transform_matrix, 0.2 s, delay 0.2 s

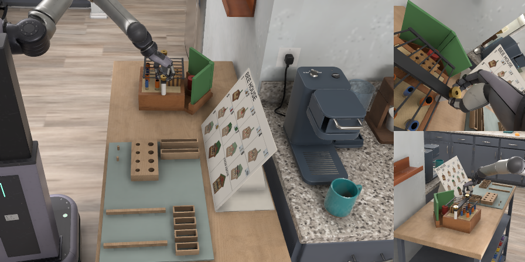R 83 -604 975, 1 1 -100, -35 -94 -1, 19, tips 11 24 104, 21 55 106, 5 55 105, -8 34 53. Base. Camera -1289 -403 1897, 74 -19 -65, -19 -98 6
matrix: 0.938 -0.347 0.008 0.083 -0.347 -0.938 0.012 -0.604 0.003 -0.014 -1.000 0.975; gripper: 0.019; thumb: 0.011 0.024 0.104; index: 0.021 0.055 0.106; middle: 0.005 0.055 0.105; ring: -0.008 0.034 0.053
base: 0.000 0.000 0.000

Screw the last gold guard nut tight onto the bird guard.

matrix: 0.498 -0.867 -0.001 0.083 -0.867 -0.498 0.004 -0.604 -0.004 -0.001 -1.000 0.976; gripper: 0.004; thumb: 0.016 0.041 0.099; index: 0.018 0.041 0.101; middle: 0.005 0.047 0.102; ring: -0.008 0.034 0.050
base: 0.000 0.000 0.001
